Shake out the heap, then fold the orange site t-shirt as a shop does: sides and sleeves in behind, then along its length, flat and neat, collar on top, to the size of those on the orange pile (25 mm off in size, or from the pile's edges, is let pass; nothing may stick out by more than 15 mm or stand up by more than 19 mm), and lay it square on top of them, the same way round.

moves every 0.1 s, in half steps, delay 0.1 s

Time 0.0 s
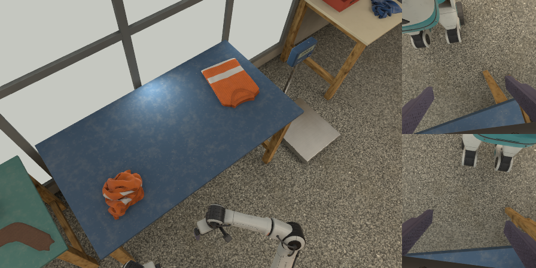C561 R524849328500600500409500458128e596798313 L455846279500600500409500458128e429805214

hold
R503492506505500503500 L498496503502500501500
R509482517513502505500 L495492509507500504500
R516470525518504508500 L495488513511500504500
R517462530524504511500 L493486517513500505500
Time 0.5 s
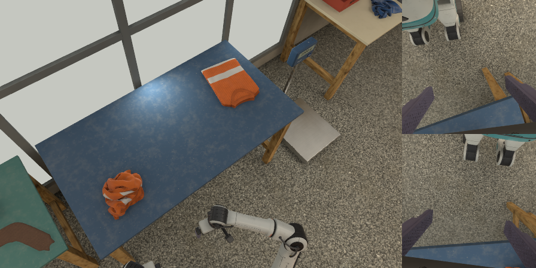C561 R526845331497600508409500460128e599798311 L454845281498600505409500458128e429804213

R518458538528504511500e536502493 L491484520514500508500
R521454540531504510500e537508500 L491482520516500509500
R523452540530504512500e537512503 L491480520518500508500
R523450540530504512500e537512500 L488480521518500508500
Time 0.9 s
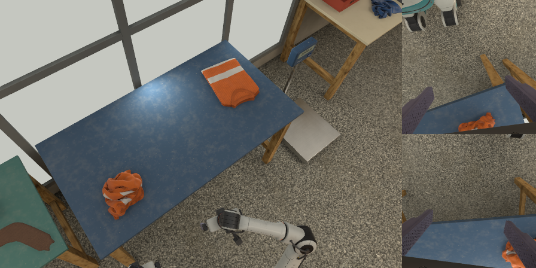C561 R530835340488595530407501462128e607799310 L452841286492598517409500458128e430804211

R521452540530504512500e533514502 L490482522517500507500
R521456537528506511500e530512501 L491482520515500506500
R518460533525504509500e525510500 L493484517514500508500
R515466527521502507500e519512506 L495486513510500506500
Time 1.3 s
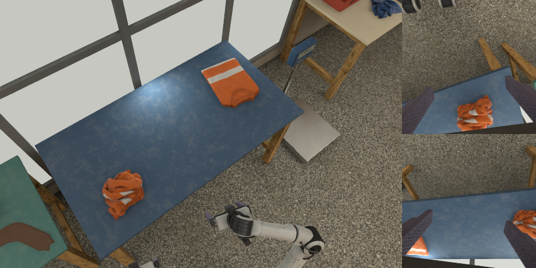C561 R535825348482585550406500466128e614802310 L450837290487595528409500458128e430804209

R510478519515502506500e513512510 L497492510507500504500
R504492509 L497496505
hold
hold
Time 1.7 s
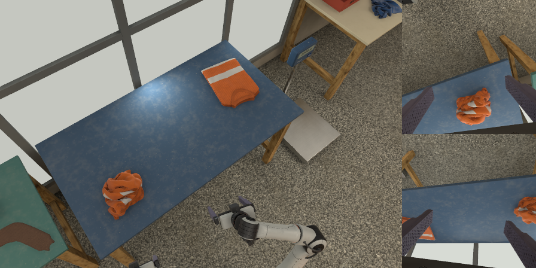C561 R536822350480581555406500466128e616803312 L450835291486594531409500458128e430804209

R500500500
B502500496
B509500485
B518500471
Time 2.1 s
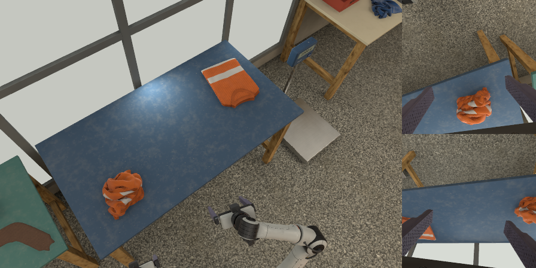C561 R538822351481581556405500468128e617803311 L450835294486594531408500460128e429804212

R500502504 L502502505 B526499457
R503502504 B532498446
B537498437
L501500503 B541498432
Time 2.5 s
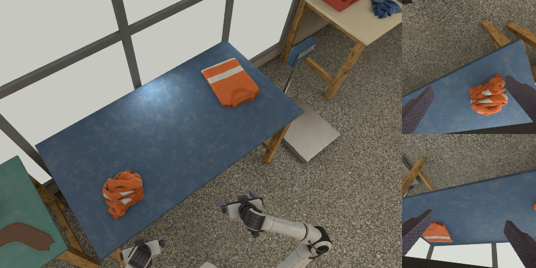C561 R552822363490581558401500483128e623803311 L456835320491594533403500475128e422804242

B543497429
B543497429
R503500499500502500500 B540497432
B536498438
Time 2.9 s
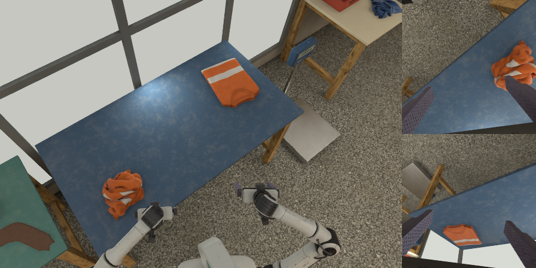C561 R573822375503581559400500505128e631803308 L470836354498594534400500496128e421804285

B531498447
B524499459
R498500499 B516499473
L497500496 B507500487
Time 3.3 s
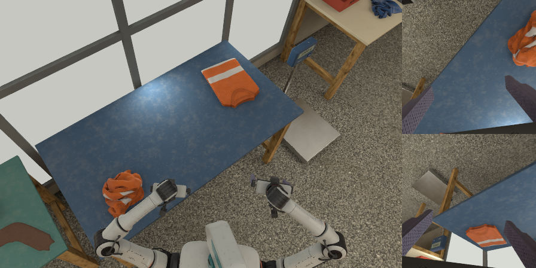C561 R587822380511581558402500519128e636803306 L482836372503594534400500509128e424804311

R497498498500498500500
L497498496
hold
hold
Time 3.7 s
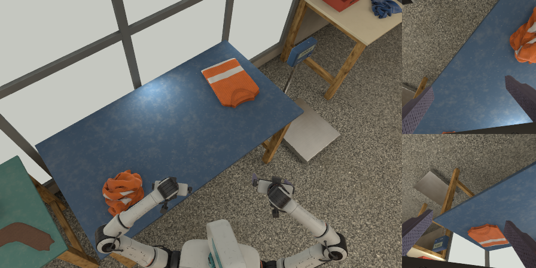C561 R587822379511581558402500518128e636803306 L482836372503594534400500510128e424804311

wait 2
B500500501
B503500508
B508500519
B513500530
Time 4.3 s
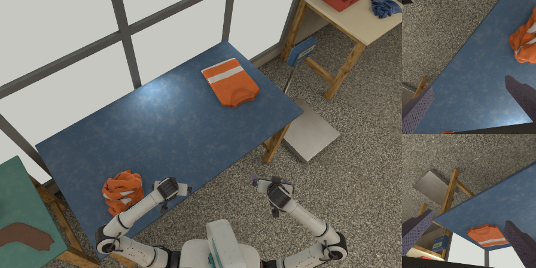C561 R585822381510581558401500517128e635803310 L481835372503594534400500508128e423804310

R498502503 B517501541
L498500499 B521501551
R497500501 B524501559
B527502566
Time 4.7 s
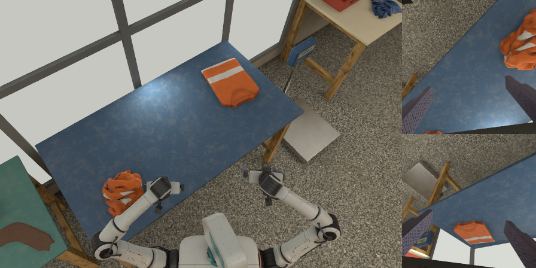C561 R571822395502581559400500503128e630803334 L469835372498594534400500495128e420804302

R499500502 B529502572
B531502575
L498500499 B531502577
B531502577
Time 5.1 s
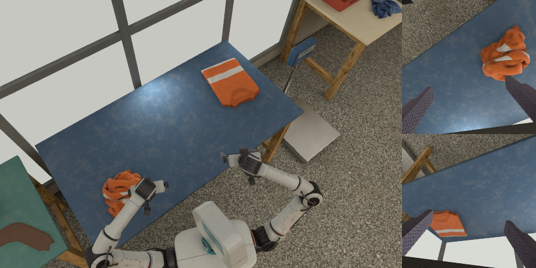C561 R544822415489581558402500481128e615803369 L450835370491594533404500473128e418804290

B530502575
L500500500 B529502571
B527502565
B524502558
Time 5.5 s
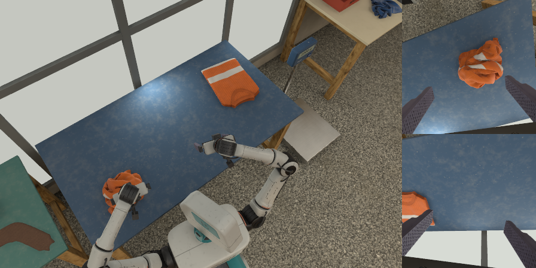C561 R514822428476581554409500460128e593803398 L432836362484594530412500452128e418804278

B520501550
B516501541
L502500501 B512500530
R503500499 B508500519
